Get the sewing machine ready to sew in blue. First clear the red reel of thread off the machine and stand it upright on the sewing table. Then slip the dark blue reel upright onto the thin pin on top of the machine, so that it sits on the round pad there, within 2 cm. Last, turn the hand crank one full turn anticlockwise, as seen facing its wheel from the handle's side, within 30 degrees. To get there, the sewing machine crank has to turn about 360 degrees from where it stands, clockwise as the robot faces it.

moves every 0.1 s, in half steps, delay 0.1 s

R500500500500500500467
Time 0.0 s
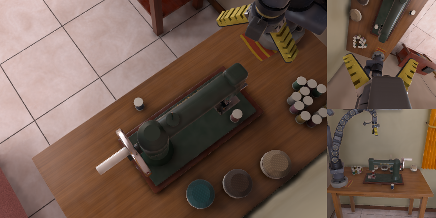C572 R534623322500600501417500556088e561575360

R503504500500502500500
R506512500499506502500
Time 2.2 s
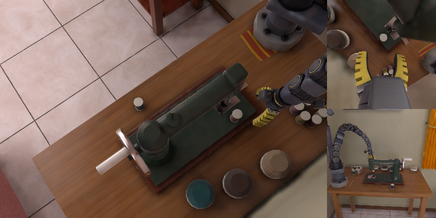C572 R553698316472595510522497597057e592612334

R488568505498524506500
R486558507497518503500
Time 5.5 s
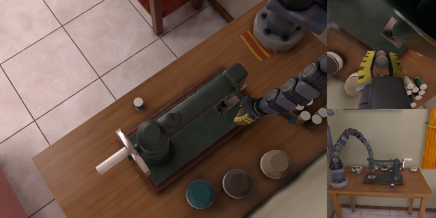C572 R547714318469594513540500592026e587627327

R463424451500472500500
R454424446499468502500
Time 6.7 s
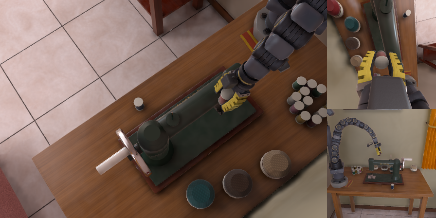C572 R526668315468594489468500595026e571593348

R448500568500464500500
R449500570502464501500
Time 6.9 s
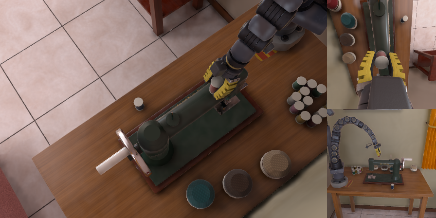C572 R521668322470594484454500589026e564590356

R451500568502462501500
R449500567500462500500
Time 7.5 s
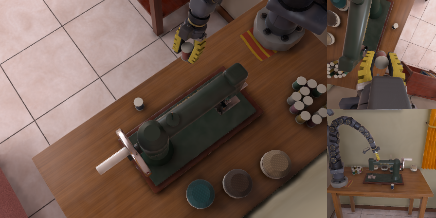C572 R506669343479594473422501562026e543591382

R478568520500462500500
R483580511500462500500
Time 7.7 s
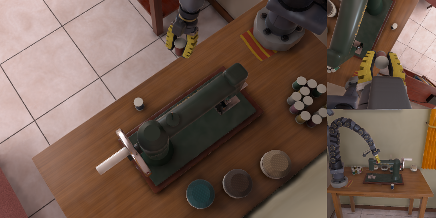C572 R503674347483594470414500550026e537594388

R484582507502464501500
R486584507502462501500
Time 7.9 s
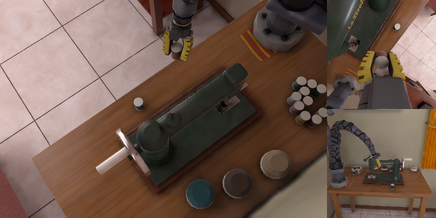C572 R501682348488594468407501538026e530601391

R486582507500462500500
R486582507500462500500
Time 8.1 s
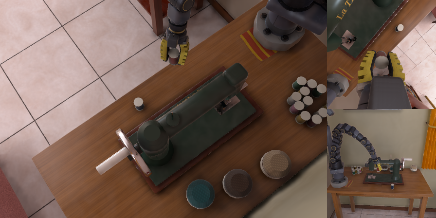C572 R499691349492594467403500524026e524608392

R486582507502462501500
R488584508502462501500
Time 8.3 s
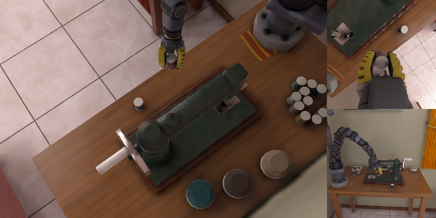C572 R498700350497594466401500510026e519616393

R485582508500464500500
R488580505500468500500e473570483
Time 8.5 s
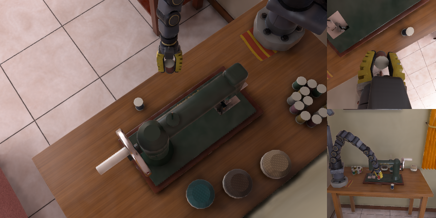C572 R496709350501594466400500496026e515625393

R491576505502474501500e475558471
R496570502502484501500e478548471
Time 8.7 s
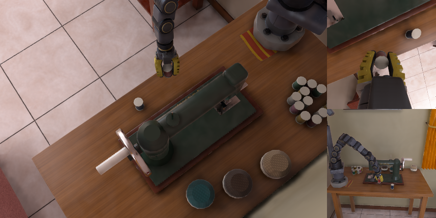C572 R495718351506594466401500484026e512633392

R496562502500492500500e484544476
R497546500e490534484
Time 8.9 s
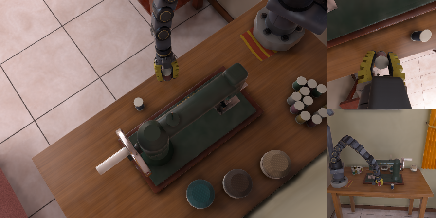C572 R494726351508594467403501477026e509638389

R501532498e492524488
R501518498
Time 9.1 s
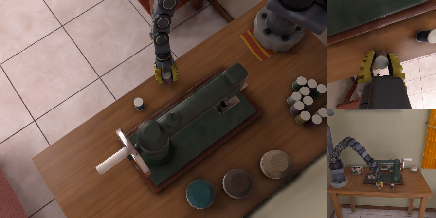C572 R494731352509594467403501476026e508643387

R500512500
hold
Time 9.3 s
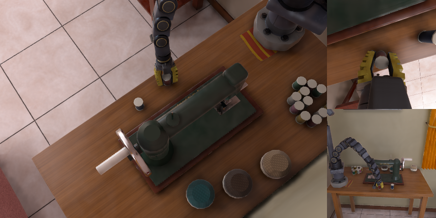C572 R494733351508594467403500476026e508644386

hold
hold
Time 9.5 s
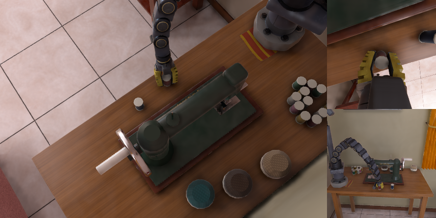C572 R494734351509594467403500476026e508645385

R502500501500500500533
hold
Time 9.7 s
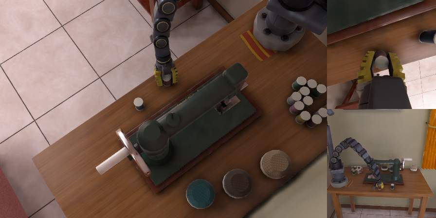C572 R494734351509594467403500476026e508645385

R500500500
hold
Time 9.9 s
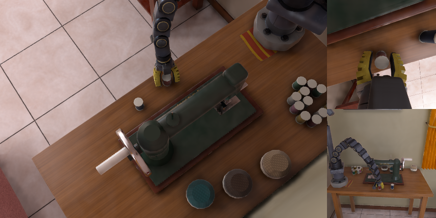C572 R494734351508594467403500476052e508645386

R500496500
R499490502
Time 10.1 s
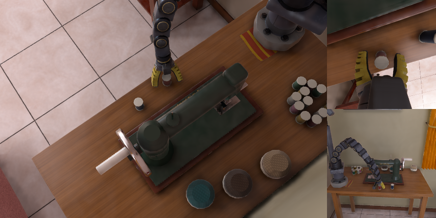C572 R494734351508594467403500476057e508645386

R496478505500498500500
R495466506
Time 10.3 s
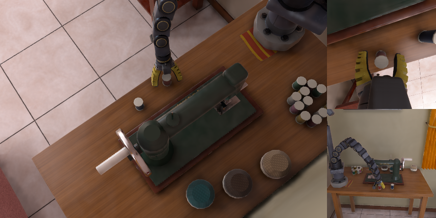C572 R494733352508594467403500476057e508644386

R487456503502496501500
R477452496502494501500
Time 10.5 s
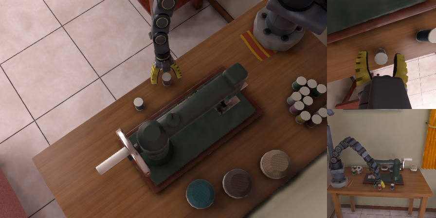C572 R494730352509594467403501475057e508641387

R465458486502492501500
R452472473501490498500
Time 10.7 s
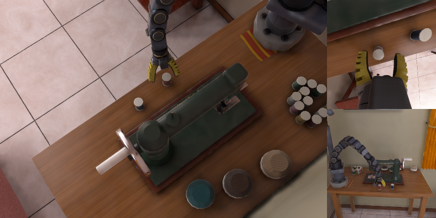C572 R491724352509594468404500473057e508637387

R439484464502490501500
R432490456502490501500
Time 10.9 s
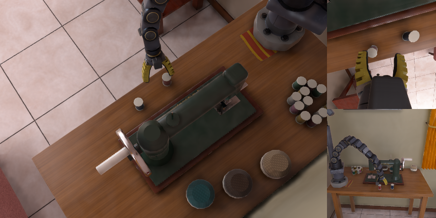C572 R486721350511594469405501470057e507637382

R435496453502488501500
R442496457502488501500
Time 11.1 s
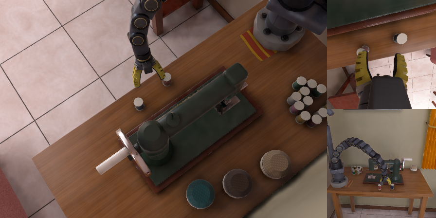C572 R479720346511595470406501467057e506639374

R455498467502492501500
R471498478500496503500
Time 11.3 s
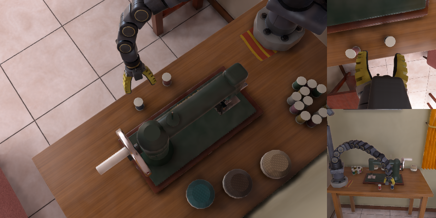C572 R472720341512595471407501462057e504643366

R485500487499498502500
R494500495
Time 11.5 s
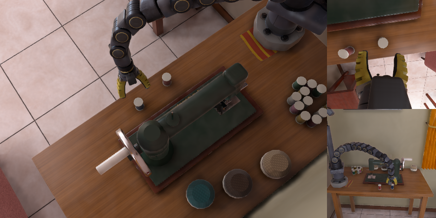C572 R469720338512595472408500461057e503646363

hold
hold
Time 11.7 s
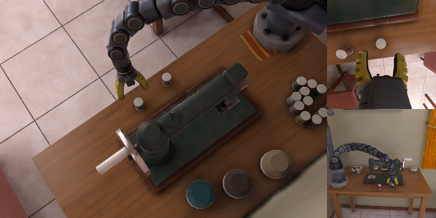C572 R468720338513595471408500460057e502647362

R504506495
R509512489
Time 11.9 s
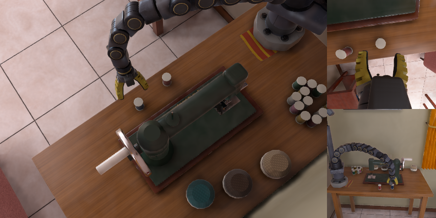C572 R468720338513595471408500460057e502647362

R513524482
R515536479
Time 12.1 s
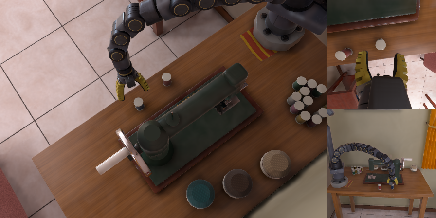C572 R469721337512595471408500460057e502647362

R511542481
R507542485
